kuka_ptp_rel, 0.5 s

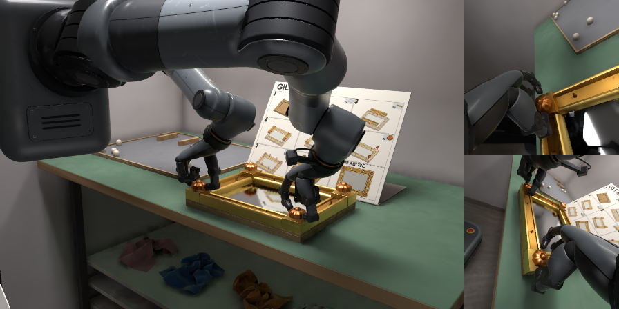R joints 62 87 -83 121 112 -35 -45, 475 -215 47, -1 1 -100, 28 96 1, 25, tips 16 17 108, 27 74 109, 6 43 69, -13 41 61. L joints 84 32 -93 111 104 -102 -143, 383 46 46, 0 1 -100, 51 -86 -1, 24, tips 17 -18 108, 27 -75 109, 6 -43 68, -13 -41 60. Torso joints 631. Base. Camera -112 -860 393, 53 81 -25, 84 -55 1

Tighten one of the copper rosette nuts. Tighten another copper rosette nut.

R: PTP_REL {A1 -0.17, A2 -12.25, A3 7.72, A4 -15.51, A5 12.90, A6 -30.07, A7 -39.10}
R: SET_middle({middle_x 0.0, middle_y 0.8, middle_z 3.6})
R: SET_ring({ring_x 0.2, ring_y 0.0, ring_z 2.9})
L: PTP_REL {A1 -3.99, A2 6.21, A3 5.50, A4 -5.22, A5 12.33, A6 8.90, A7 24.15}
L: SET_middle({middle_x 0.0, middle_y -1.0, middle_z 3.2})
L: SET_ring({ring_x 0.3, ring_y 0.6, ring_z 4.8})
